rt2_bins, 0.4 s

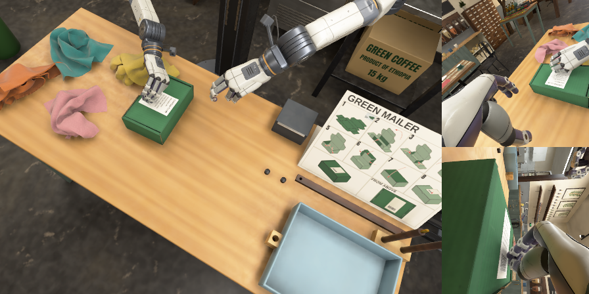R 598 114 87, 79 6 -62, 13 96 26, 0, tips 13 39 123, 21 49 125, 4 50 125, -13 51 121, -28 53 109. L 508 357 242, 7 -24 -97, -87 46 -17, 73, tips 15 -3 124, 24 -90 125, 6 -91 125, -10 -40 66, -21 -39 60. Base. Camera 930 590 884, -38 -21 -90, -60 80 7

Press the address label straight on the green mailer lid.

0 108 135 138 128 128 128 255 128 128 128 128 128 128 128 128 128 128 128 128 128 128 128 128 128 128 128 128 128 62 128 128 128 128 128 128 128 128 128 128 128 128 128 128 128 128 128 128
